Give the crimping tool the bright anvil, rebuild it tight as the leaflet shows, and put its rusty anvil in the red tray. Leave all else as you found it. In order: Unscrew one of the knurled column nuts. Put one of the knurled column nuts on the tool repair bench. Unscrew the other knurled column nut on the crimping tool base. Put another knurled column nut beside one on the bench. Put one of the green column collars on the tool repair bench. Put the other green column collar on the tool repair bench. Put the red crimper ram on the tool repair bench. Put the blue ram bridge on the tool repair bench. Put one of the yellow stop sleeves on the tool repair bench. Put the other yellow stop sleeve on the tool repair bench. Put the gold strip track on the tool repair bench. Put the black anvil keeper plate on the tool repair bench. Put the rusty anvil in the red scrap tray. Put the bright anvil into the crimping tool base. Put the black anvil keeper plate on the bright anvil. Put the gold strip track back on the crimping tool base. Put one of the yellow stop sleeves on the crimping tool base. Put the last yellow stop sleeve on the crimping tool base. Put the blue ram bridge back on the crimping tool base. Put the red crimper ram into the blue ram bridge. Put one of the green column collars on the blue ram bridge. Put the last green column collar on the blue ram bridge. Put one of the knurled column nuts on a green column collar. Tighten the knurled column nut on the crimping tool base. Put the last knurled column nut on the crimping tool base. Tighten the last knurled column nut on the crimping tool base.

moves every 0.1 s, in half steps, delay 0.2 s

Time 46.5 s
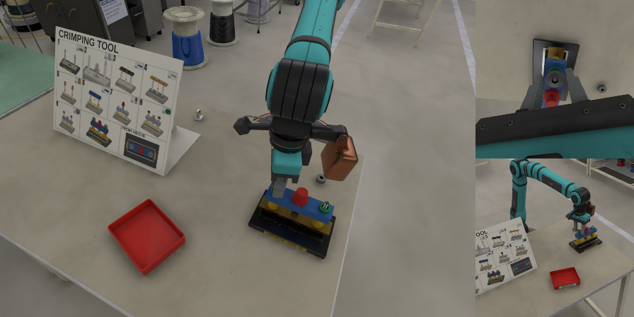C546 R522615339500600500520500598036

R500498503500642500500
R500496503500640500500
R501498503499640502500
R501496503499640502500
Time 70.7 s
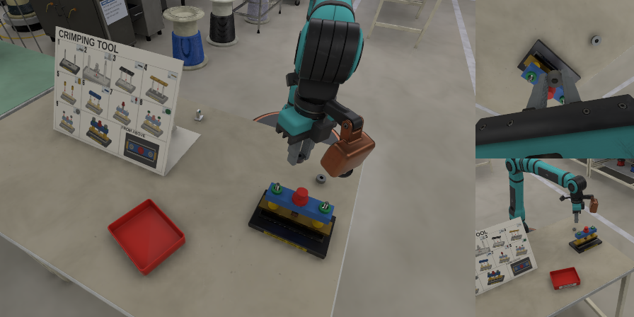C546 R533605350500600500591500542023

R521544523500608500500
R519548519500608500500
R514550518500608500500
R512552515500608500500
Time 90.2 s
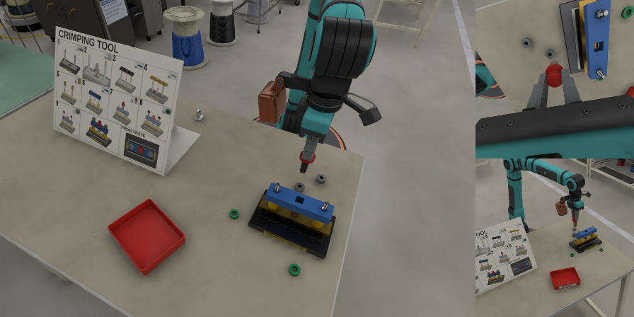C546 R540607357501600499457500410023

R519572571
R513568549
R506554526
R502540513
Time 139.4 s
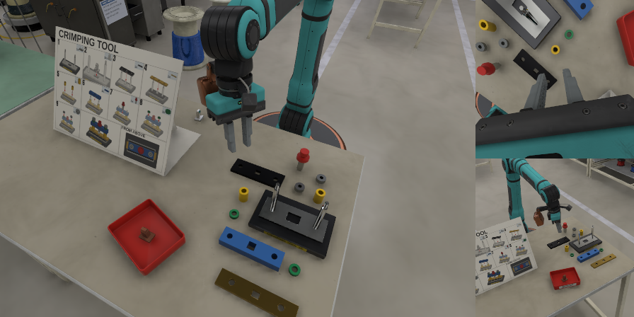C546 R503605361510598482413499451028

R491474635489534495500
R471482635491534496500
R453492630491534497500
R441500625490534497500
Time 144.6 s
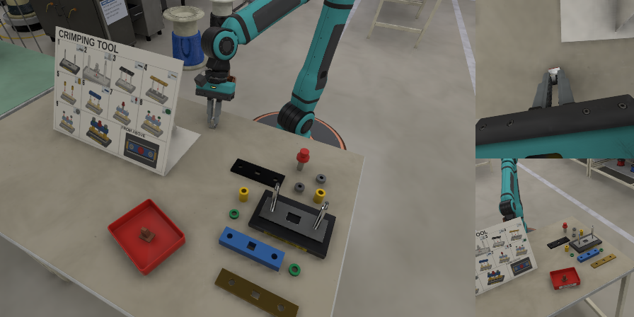C546 R481639421491594467404500527011

R503404497
R510388493
R518380484500498500500
R525380478
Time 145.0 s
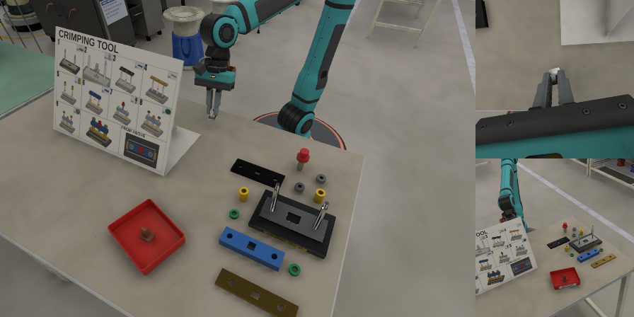C546 R481628421491594467404500527011

R530402473500496500500
R532434472
R529488476
R524540481498498501500
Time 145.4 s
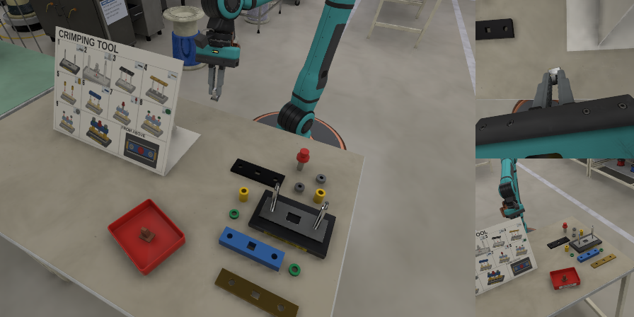C546 R485609417491594467404500526011

R517588487
R511614493498496501500
R505624497
R504622499
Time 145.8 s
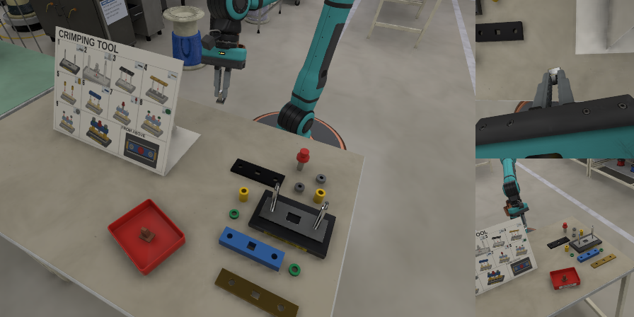C546 R489612413492594467403500525011

R502602501
R503576503
R501546504
R502522501
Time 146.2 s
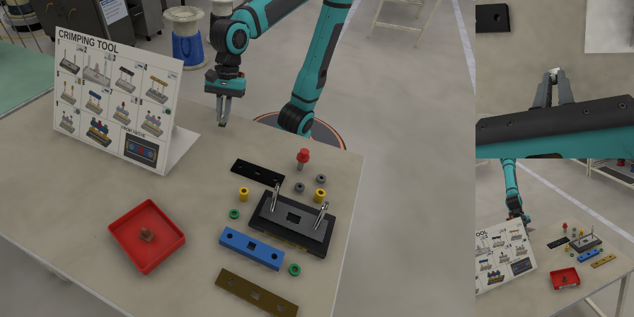C546 R489633413492594466403500524011

hold
hold
hold
R500500502500500500517
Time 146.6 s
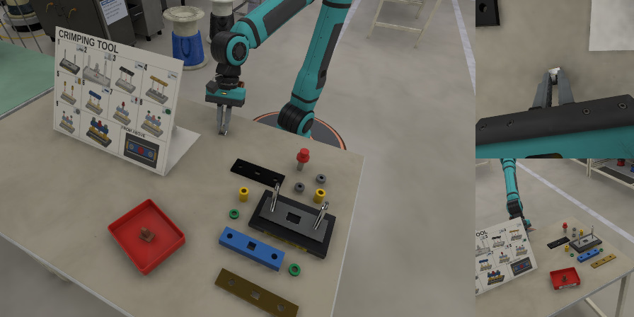C546 R490639413492594466403500524011

hold
hold
hold
R502496501502500500500
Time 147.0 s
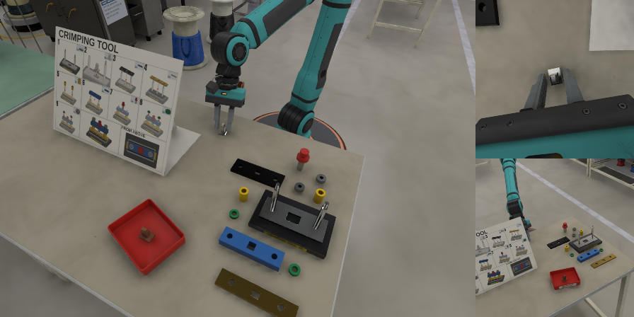C546 R489639413492594466403500524028

R502496501514500497500
R502494501525500494500
R502496501535500491500
R502498501537500491500
R501498504539500490500
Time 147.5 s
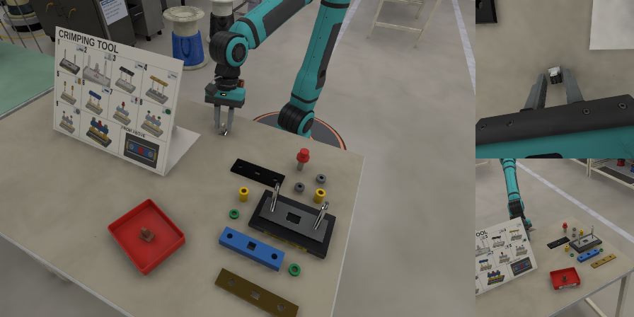C546 R490639413494597475403500524028

R501498504535500491500
R501498504525500494500
R502498501514500497500
hold
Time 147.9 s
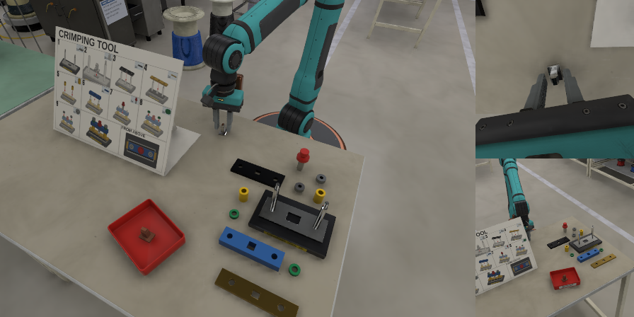C546 R490639413499600496403500524028

hold
hold
R500498502500500500472
hold
hold
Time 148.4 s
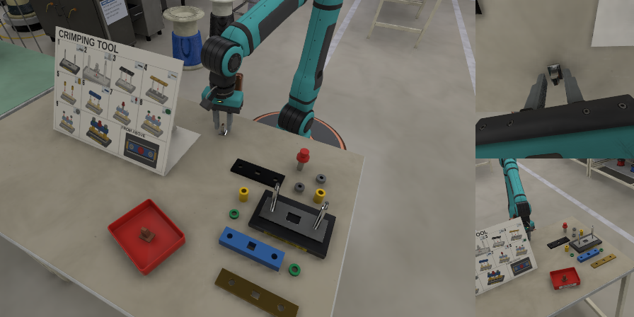C546 R490639413500600500403500524028

hold
R513494493498494500500
R534486479498484500500
R561476456500470500500
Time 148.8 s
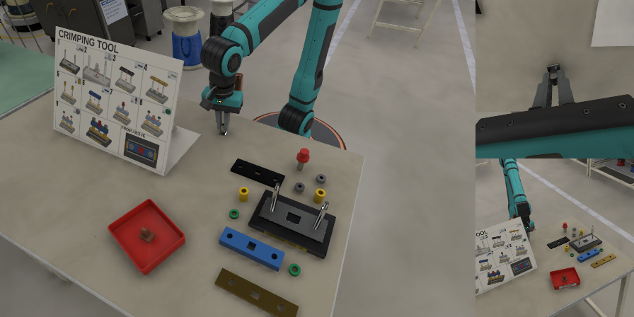C546 R490639413500600500403500524011

R587466436500456500500
R600460418500448500500
R604458409500444498500
R600458400498442498500
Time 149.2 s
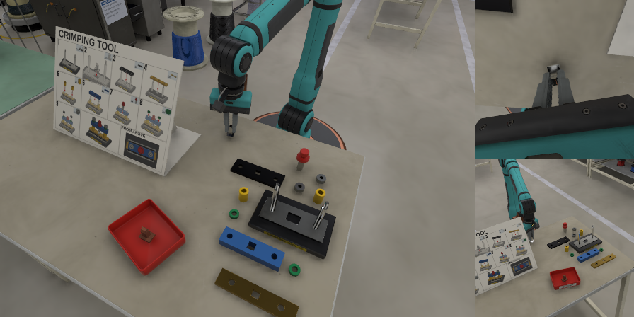C546 R498636407500600500400500510011

R593458394498442498500
R586460387498442498500
R578460383498442500500
R568462377500442500500
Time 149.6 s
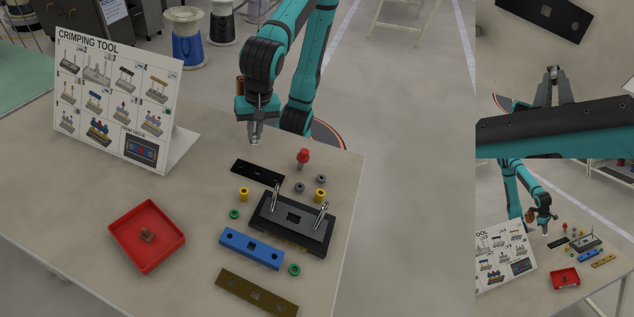C546 R515629391500600500403500477011

R560464371498442499500
R549466367499442497500
R541468364499442497500
R532474362498442499500
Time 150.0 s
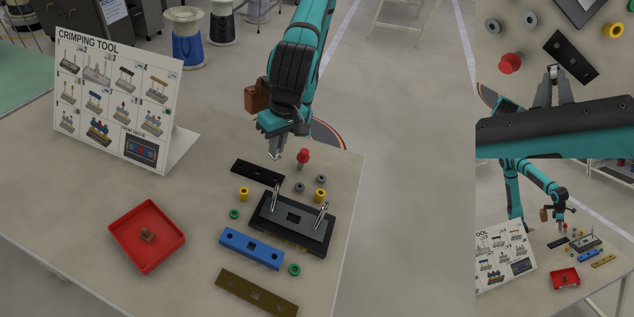C546 R527623370499600500416500445011

R525480362499444499500
R515494376497450500500
R508508401499458498500
R503514438498472501500
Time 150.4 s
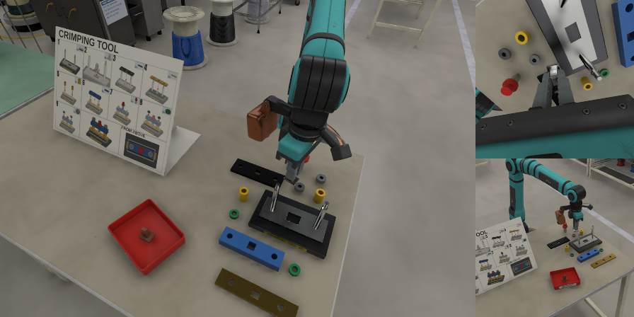C546 R533618347500600500440500420011

R499510470
R500502491498494501500
R498498501
hold
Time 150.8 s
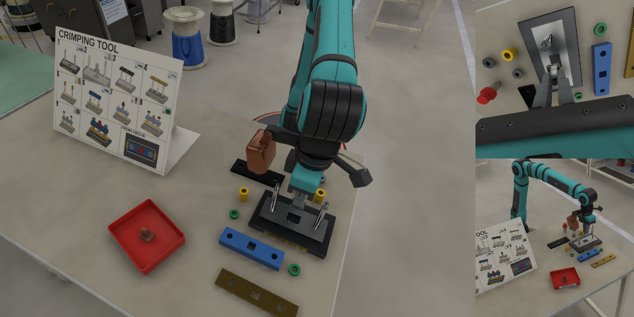C546 R534620333500600500456500410011

hold
R499522503
R499544503
R499564503
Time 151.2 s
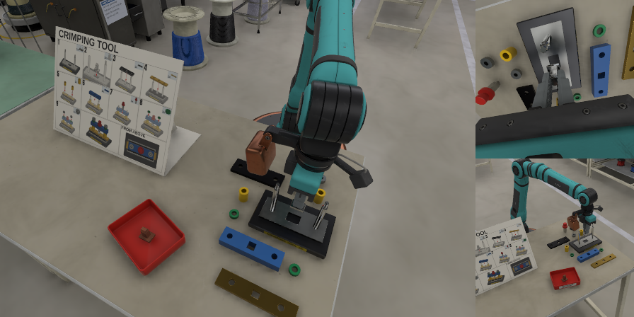C546 R534620333500600500457500410011

R499564503
R499552503
R499538503
R501518502
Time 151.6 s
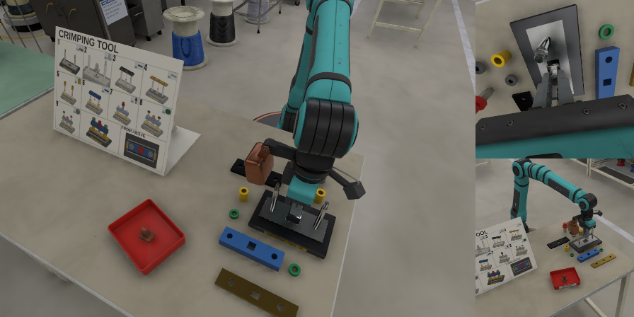C546 R534629333500600500457500410011

hold
hold
R501500502499500498517
hold
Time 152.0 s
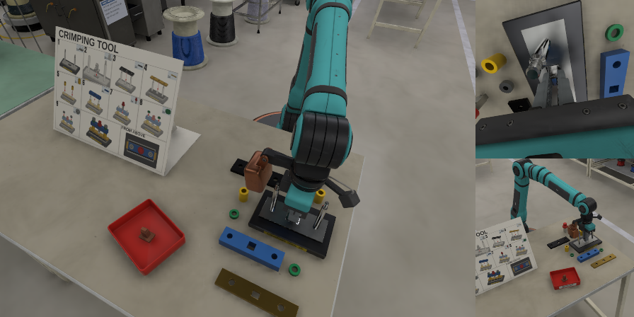C546 R534634333500600500457500410011

hold
hold
R499496503
hold
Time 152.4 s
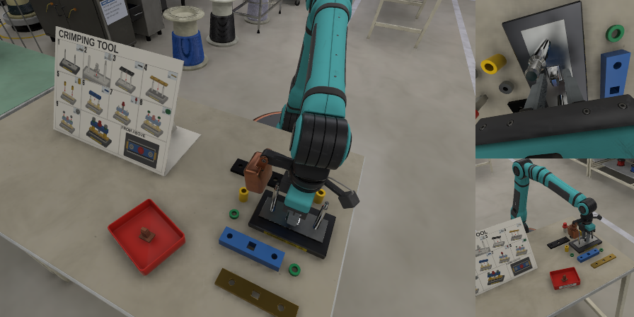C546 R534635333501600500457500410028

hold
hold
R499496503
R497496504
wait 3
R499468503
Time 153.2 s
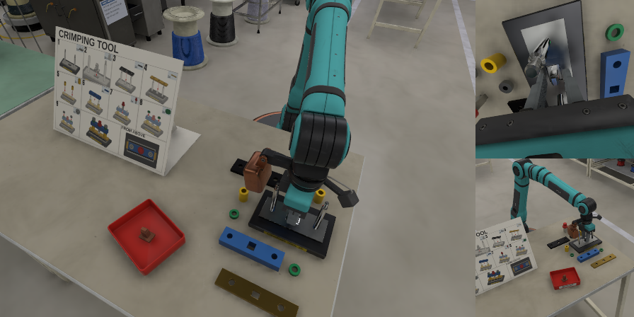C546 R533635333501600500457500410028

R501442506500500500532
R507434523
R515452546
R522476578
R519490602
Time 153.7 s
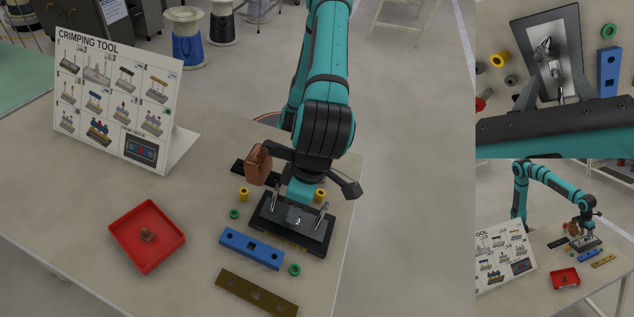C546 R534628334501600500457500410060

R506502619
R484510620
R455520610
R429524593
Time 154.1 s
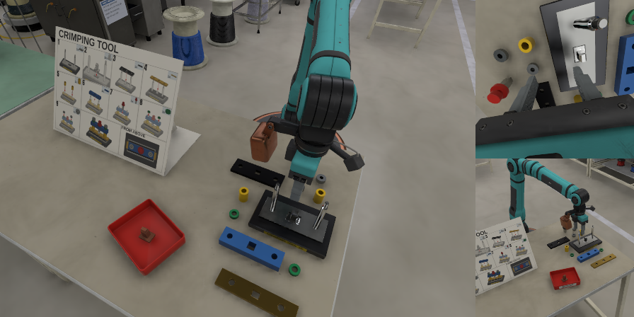C546 R537625349500600500457500410060

R413528574
R408530557
R420530538501500502500
R440530524
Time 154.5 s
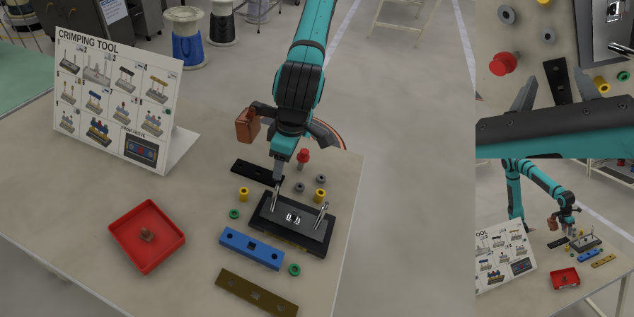C546 R527629365501600500457500410060

R466520512
hold
hold
hold
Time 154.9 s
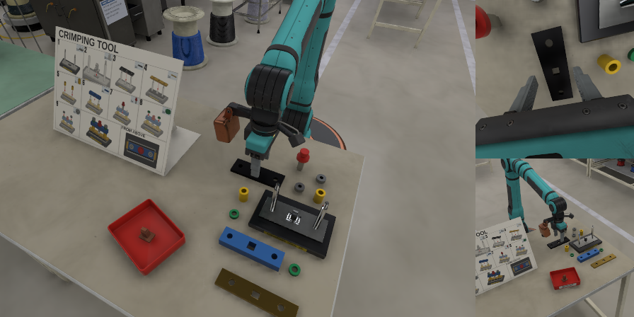C546 R516635370501600500457500410060

hold
hold
hold
R502500499
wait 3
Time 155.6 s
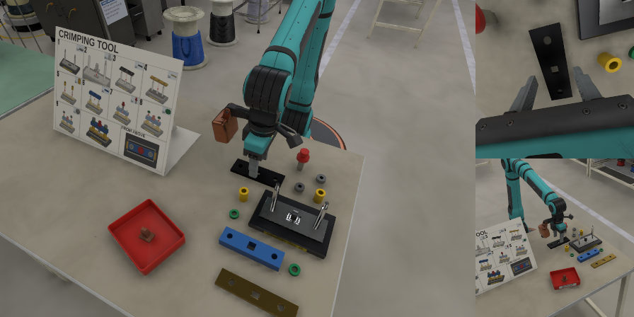C546 R515635370500600500457500410060

hold
R502514504
R502532504
R501542502
R501536502
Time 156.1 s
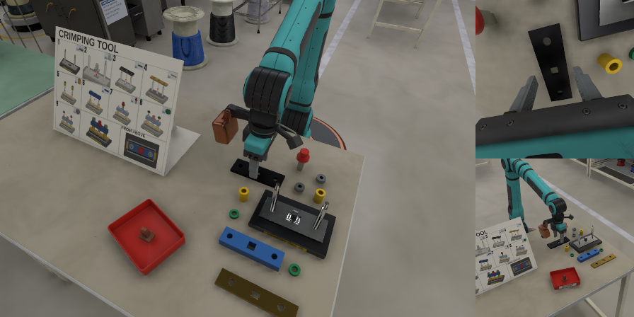C546 R515636370500600500457500410060

hold
R502508504
hold
hold
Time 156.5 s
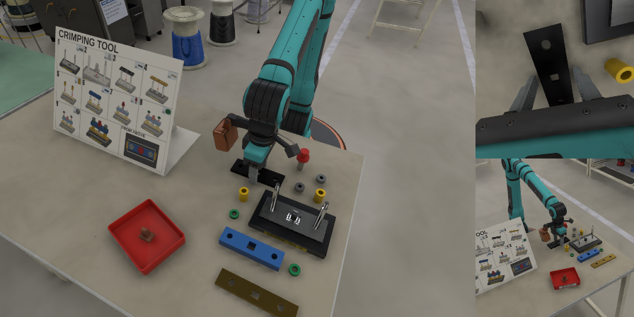C546 R515642370500600500457500410060

hold
R500496500500500500460
R500496500500500500460
R500498500500500500460
R501498502500500500490
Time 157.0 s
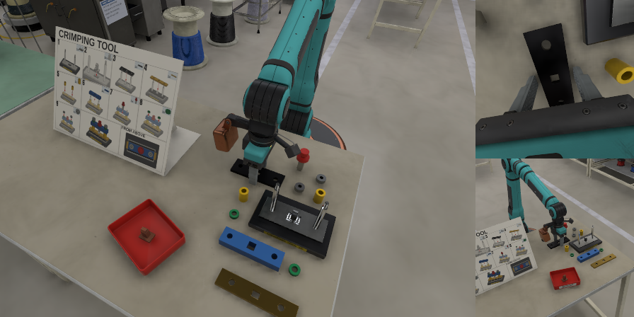C546 R515642370500600500457500410050

R501494502500500500490
R501474502500500500490
R504448498
R507414488
R513388476
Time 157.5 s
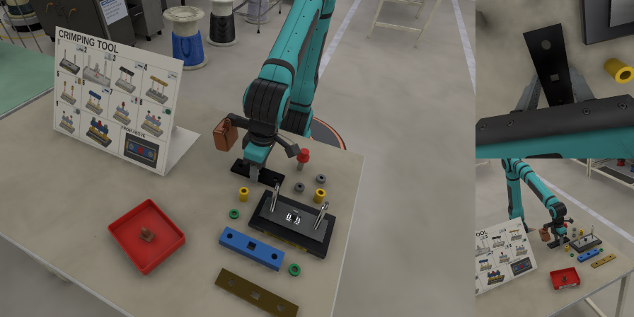C546 R515641370500600500457500410048

R521380459
R528382447
R535396430
R541406419
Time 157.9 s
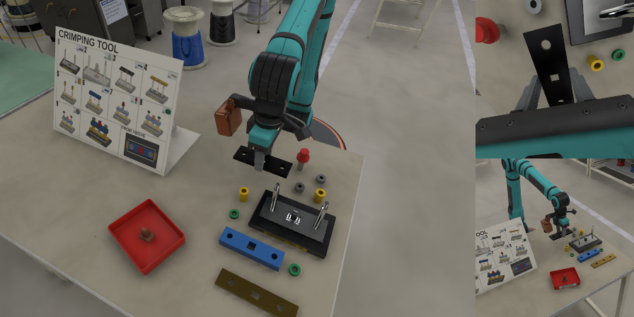C546 R518623366500600500457500410048

R547422407
R550436401
R553460397
R551480398
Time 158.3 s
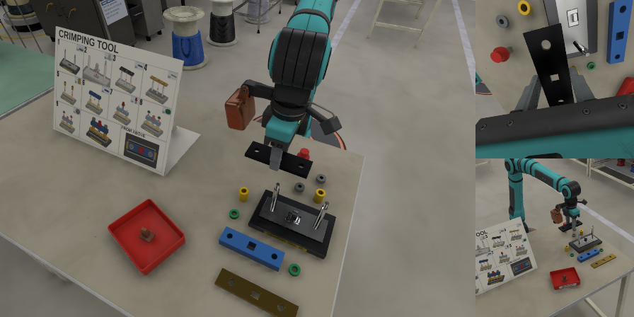C546 R525608351500600500457500410048

R542506420
R528522447
R513522476
hold
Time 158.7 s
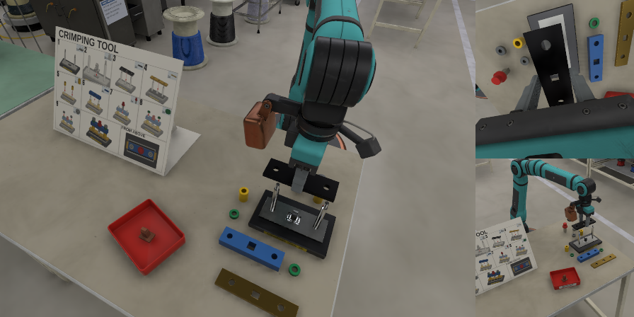C546 R533606335500600501457501410048

hold
hold
hold
hold
hold
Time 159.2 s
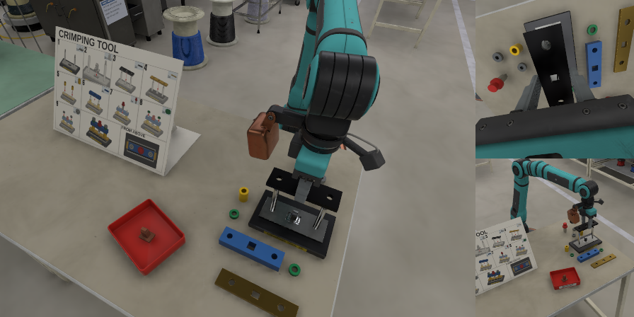C546 R534609333500600500457500410048

R498494505
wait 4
R498506501
R500518500
R501534502
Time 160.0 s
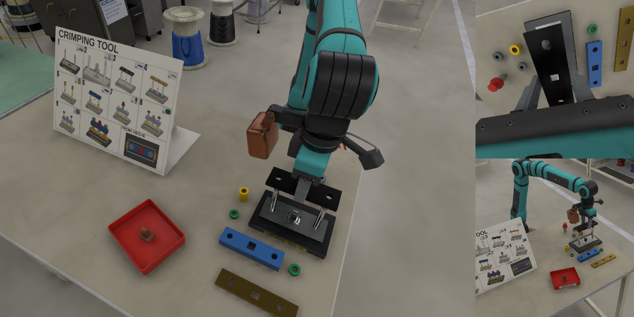C546 R534609333500600500457500410048

R501544502
R500552504
R499558503
R499562503
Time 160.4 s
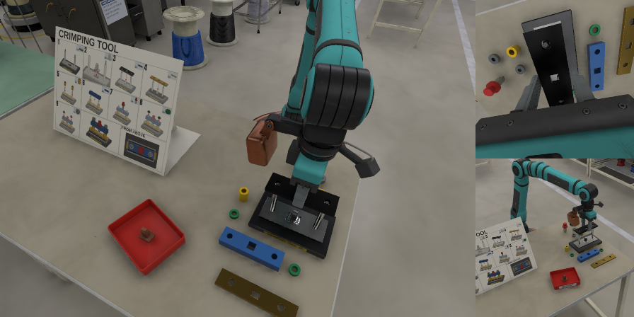C546 R534614333500600500457500410048

R499564503
R499562503
R499558503
R499546503
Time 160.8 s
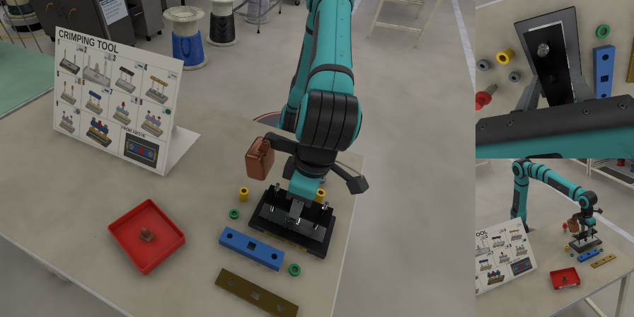C546 R534626333500600500457500410048

R499532503
R499518503
hold
hold
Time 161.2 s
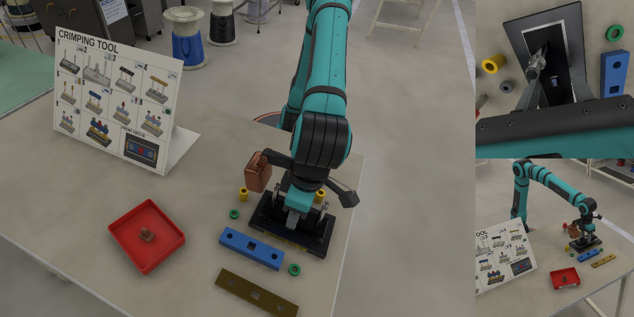C546 R534635333500600500457500410048

hold
R499498503500500500512
hold
hold
hold
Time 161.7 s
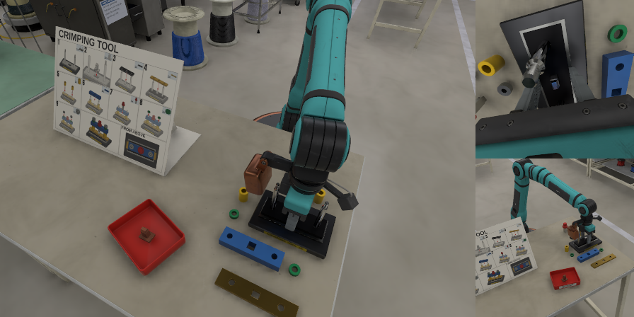C546 R534636333500600500457500410052

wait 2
R501484502
R501470502
R499450503
R497440499
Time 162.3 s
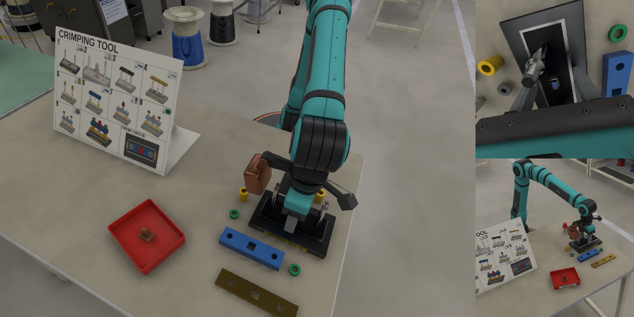C546 R534636333500600500457500410060

R486444480
R471458454
R452480421
R439498398500500500486
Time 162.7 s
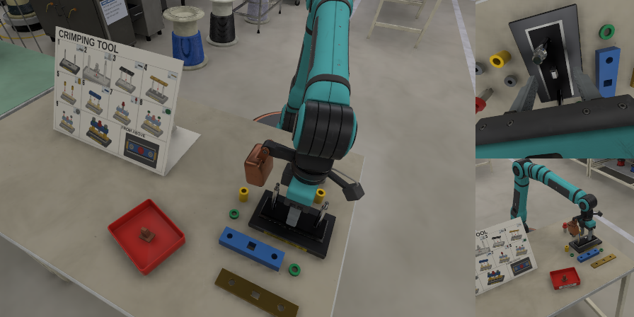C546 R533627332500600500457500410060

R432510384
R430520380
R432528384
R435534389
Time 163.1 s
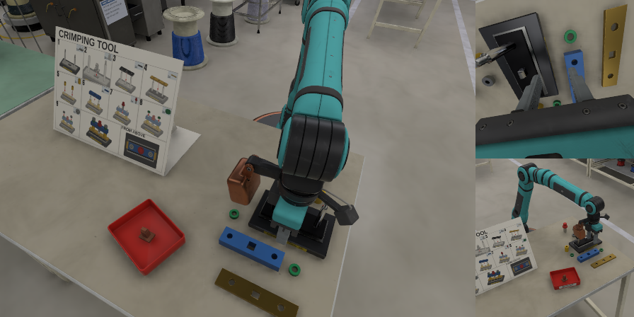C546 R524626317500600500457501410046

R446538413
R461538436
R480526467
hold
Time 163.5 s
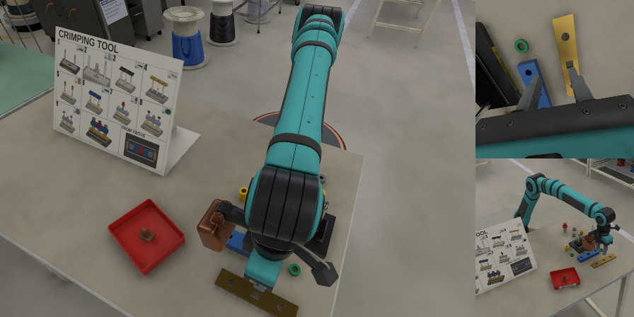C546 R513631297500600501457501410046

R497500499
hold
hold
R499516503
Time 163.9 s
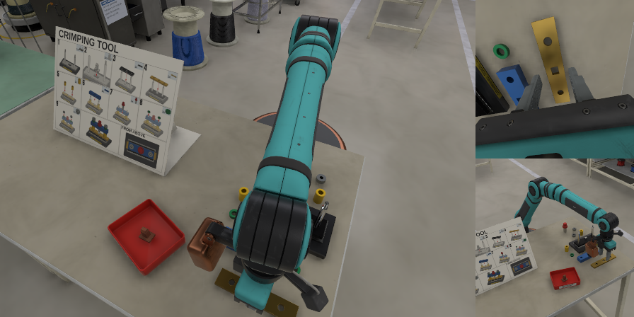C546 R511635293500600500457500410046

R499532503
R499540503
R499534503
R499518503
